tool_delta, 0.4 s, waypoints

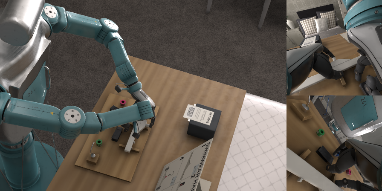R -3 1555 1210, 8 97 23, -94 0 33, 26, tips 15 18 125, 15 75 126, 6 44 75. L 94 1540 1226, -9 87 -49, -96 6 29, 36, tips 15 -13 124, 15 -82 125, 6 -45 63. Base. Camera 1584, 5 74 67, 100 -6 0

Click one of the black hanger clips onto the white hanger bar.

R501500505500500500501t500500500i500500500m500500500 L500500500500500500485t501481497i502519497m500500500
